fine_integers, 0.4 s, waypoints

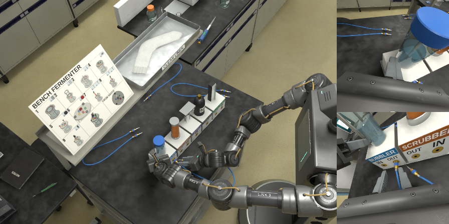R 642 23 91, 82 -10 -57, -34 -88 -34, 31. L 784 32 130, 41 -68 -61, -86 -50 -2, 0. Base. Camera 469 748 1659, 16 -54 -83, -98 -19 -7
64198,2335,9094,-25653,7109,-13858,3052,78433,3198,13014,21476,-12489,10786,0,0,0,0

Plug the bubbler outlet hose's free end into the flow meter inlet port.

63781,-225,7490,-27055,2751,-13561,3052,78141,3261,10640,21815,-12549,10228,0,-10,0,-1
